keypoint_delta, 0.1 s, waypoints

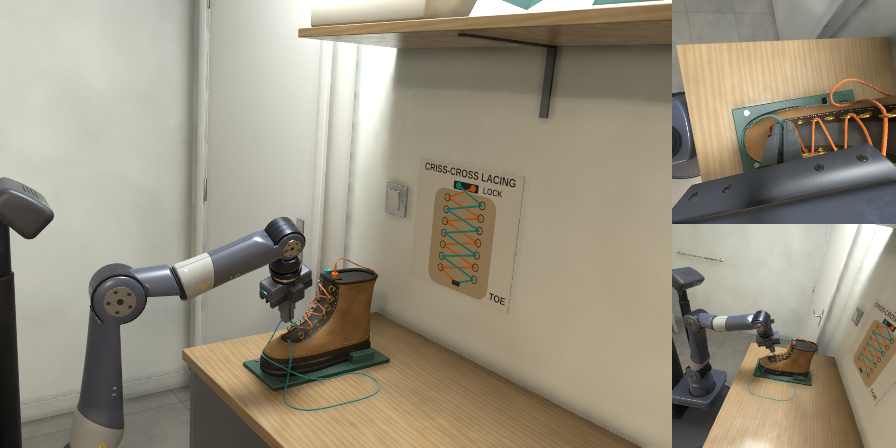R -79 512 1365, 3 90 43, 72 -32 61, 4. Base. Camera 642, 1 21 98, 100 -6 0

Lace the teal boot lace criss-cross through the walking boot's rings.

R506506496503499500496502495 B500500500
